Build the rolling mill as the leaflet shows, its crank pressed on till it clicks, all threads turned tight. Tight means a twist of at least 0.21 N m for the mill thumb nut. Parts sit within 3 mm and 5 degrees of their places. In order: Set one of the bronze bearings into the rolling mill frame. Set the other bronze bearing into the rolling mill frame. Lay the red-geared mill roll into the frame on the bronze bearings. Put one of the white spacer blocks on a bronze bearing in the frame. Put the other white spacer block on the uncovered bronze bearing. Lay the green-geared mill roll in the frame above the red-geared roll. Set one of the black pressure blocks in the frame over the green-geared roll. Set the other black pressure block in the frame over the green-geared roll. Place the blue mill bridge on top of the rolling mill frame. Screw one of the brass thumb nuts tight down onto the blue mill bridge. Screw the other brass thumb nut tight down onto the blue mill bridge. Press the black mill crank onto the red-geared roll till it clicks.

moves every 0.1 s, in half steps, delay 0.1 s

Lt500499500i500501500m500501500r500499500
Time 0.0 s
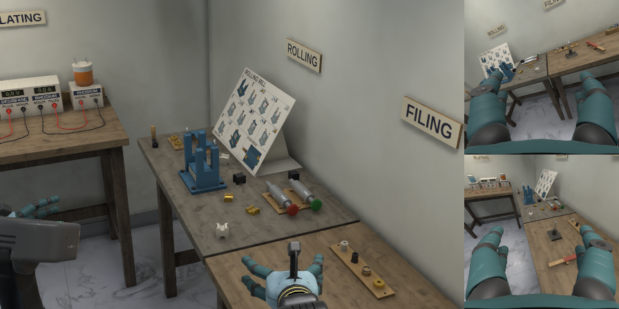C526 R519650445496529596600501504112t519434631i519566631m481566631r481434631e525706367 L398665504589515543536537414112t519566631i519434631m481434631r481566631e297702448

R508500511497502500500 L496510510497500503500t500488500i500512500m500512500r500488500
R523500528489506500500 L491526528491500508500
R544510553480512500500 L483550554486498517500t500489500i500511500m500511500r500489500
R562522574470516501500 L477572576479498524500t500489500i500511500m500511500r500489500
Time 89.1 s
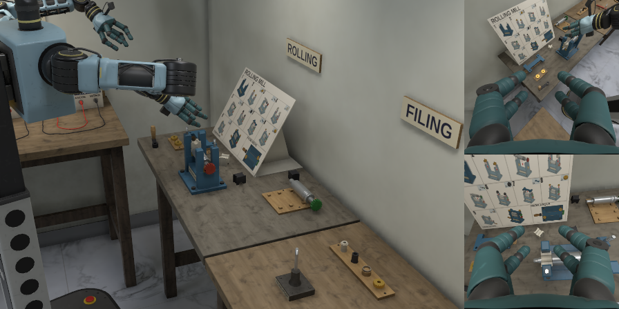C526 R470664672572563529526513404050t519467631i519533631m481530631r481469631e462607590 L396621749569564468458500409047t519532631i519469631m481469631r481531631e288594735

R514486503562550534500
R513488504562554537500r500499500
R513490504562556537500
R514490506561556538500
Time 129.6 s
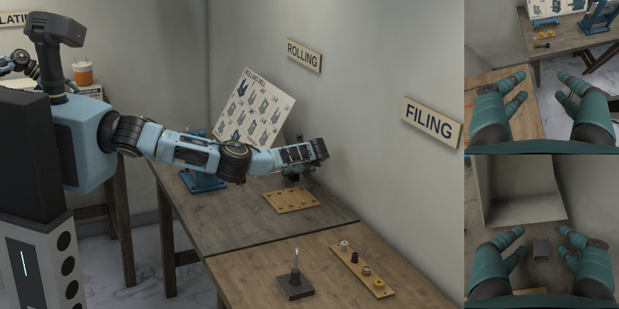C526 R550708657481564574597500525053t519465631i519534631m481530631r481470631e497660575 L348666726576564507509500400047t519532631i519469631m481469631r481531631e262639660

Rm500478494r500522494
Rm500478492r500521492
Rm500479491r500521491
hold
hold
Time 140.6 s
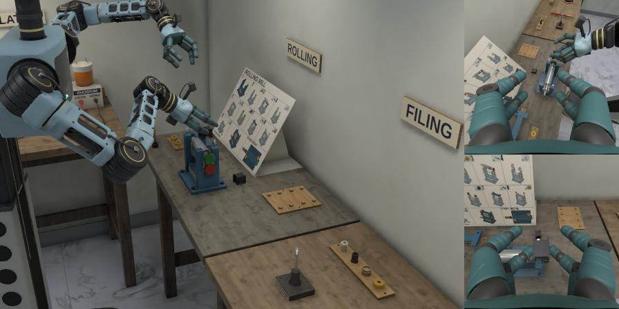C526 R477661638575560528535499406058t519463631i519537631m481518630r481481630e428646549 L459621689546564439420500440047t519532631i519469631m481469631r481531631e357593727

hold
hold
hold
hold
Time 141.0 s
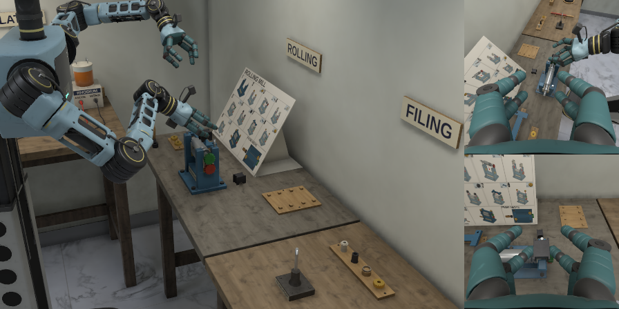C526 R477662639575560528535500406058t519463631i519537631m481518630r481481630e428646549 L459621689546564439420500440047t519532631i519469631m481469631r481531631e357593727

hold
hold
hold
R499498493
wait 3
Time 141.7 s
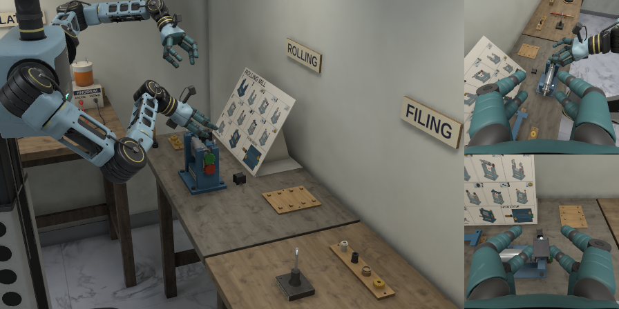C526 R477662639575560528535500406058t519463631i519537631m481518630r481481630e428646549 L459621689546564439420500440047t519532631i519469631m481469631r481531631e357593727

hold
R501512499500502500500
R503526500501504501500
R503534500
R501534499e483516503
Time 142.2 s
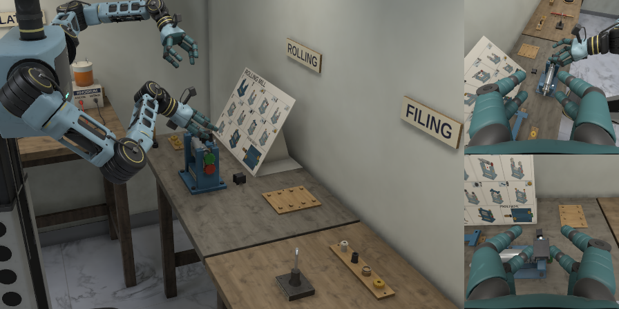C526 R478665639575560527534500406058t519463631i519537631m481518630r481481630e427647549 L459621689546564439420500440047t519532631i519469631m481469631r481531631e357593727

R499530499499500499500e480518506
R497526500496500499500e479518510
R496522501490500496500
R496522501487500496500
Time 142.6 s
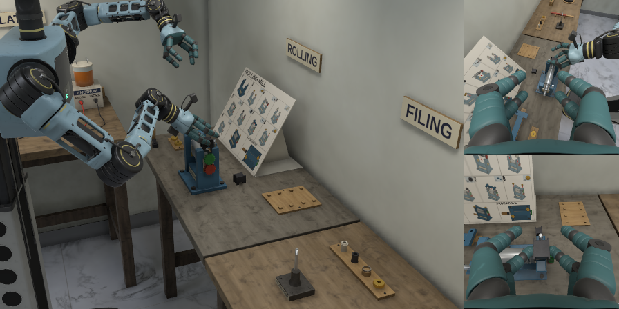C526 R478670639575560526534499406058t519463631i519537631m481518630r481481630e424650550 L459621689546564439420500440047t519532631i519469631m481469631r481531631e357593727

R497522500
R497522497499500499500
R499522493507500501500
R500522492513500504500e483516489
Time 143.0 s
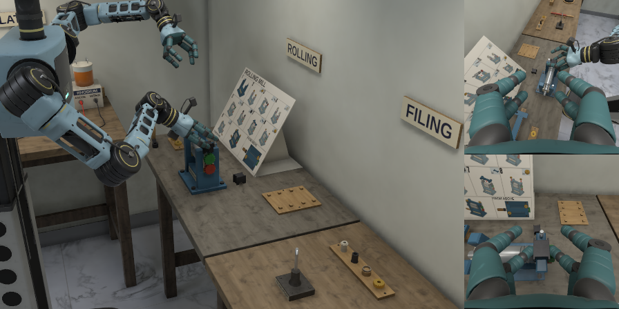C526 R478673639576560524534494406058t519463631i519537631m481518630r481481630e423651551 L459621689546564439420500440047t519532631i519469631m481469631r481531631e357593727

R500516492
hold
hold
hold
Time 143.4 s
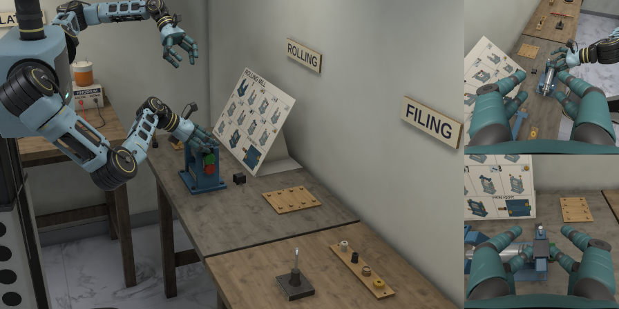C526 R478676639575560527534500406058t519463631i519537631m481518630r481481630e421652549 L459621689546564439420500440047t519532631i519469631m481469631r481531631e357593727

hold
hold
hold
hold
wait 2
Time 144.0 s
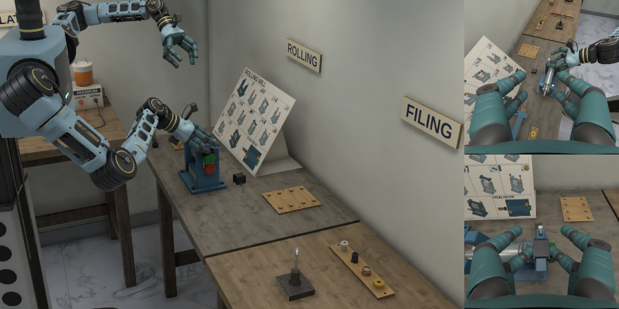C526 R478676639575560527534500406058t519463631i519537631m481518630r481481630e421652549 L459621689546564439420500440047t519532631i519469631m481469631r481531631e357593727

hold
Rm500486494r500515494 Lt500501500i500498500m500498500r500502500
Rm500496499r500504499
Rt500502500i500498500m500499500r500501500
Rt500505500i500495500 Lt500501500
R493496496t500505500m500499500 L500502494500498500500
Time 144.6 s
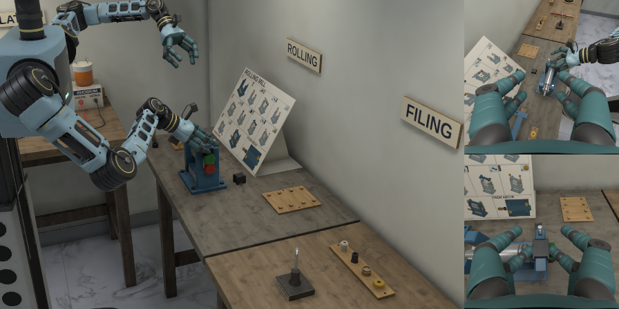C526 R478676639575560527534500406055t519465631i519535631m481519630r481478631e421652549 L459621689546564439420500440049t519532631i519467631m481467631r481532631e357593727

R477484491t500504500i500496500 L511518486501488504500
R459468479 L526538472503478511500
R445456450500496500500r500504499 L543562452506464517500
R444454421499492501500m500498499r500504499e495508421 L557578438506454520500
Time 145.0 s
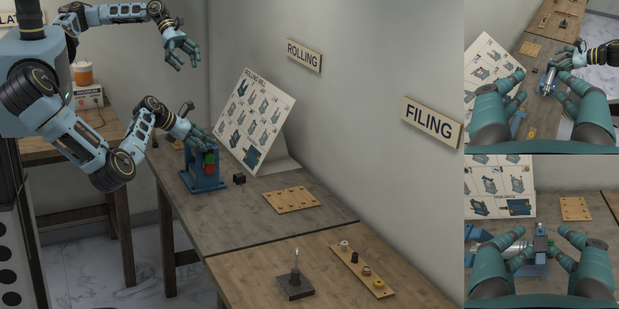C526 R474672636575560527534500406048t519468631i519532631m481518630r481480630e420654547 L462626686548567444426497433050t519533631i519467631m481467631r481532631e360596727

R457466391500488503500m500511500r500491500e492502387 L567586428506446523500
R475480370500486503500m500512501r500489501e489492361 L572588423506442523500
R491496357499486504500m500512501r500489501e479480346 L577590421507440524500
R503504353497484503500e472464339 L577588421508438523500
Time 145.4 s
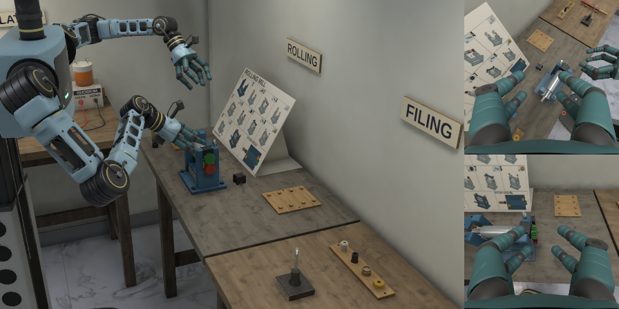C526 R468668619572561532541500409047t519469631i519532631m481528631r481473631e419653527 L473641676552575460449490415050t519533631i519467631m481467631r481533631e374609726

R509508353497484503500e465448337 L578590423508438523500
R513512352499484501500r500498500e458430339 L578590423508438523500
R515514353499484501500e453414347 L577594424508438523500
R518514353499486501500e447398356 L572598425510438524500
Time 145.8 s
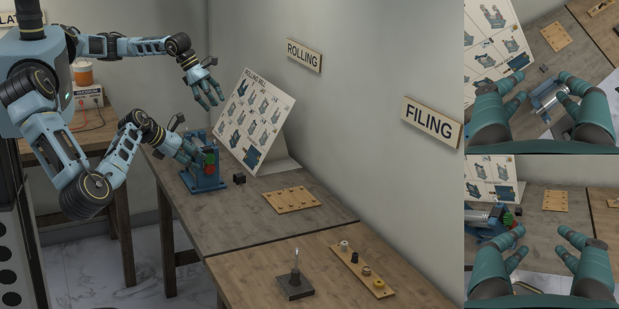C526 R470670596568562538549500413047t519469631i519532631m481530631r481470631e413644502 L486655665551584480480489403050t519533631i519467631m481467631r481533631e393622716

R518514353497486503500 L570602428510438524500
R519514354497486503500 L567606434508438525500
R518514359497484503500 L562612441508440525500
R515512367499486501500 L557616449508440523500
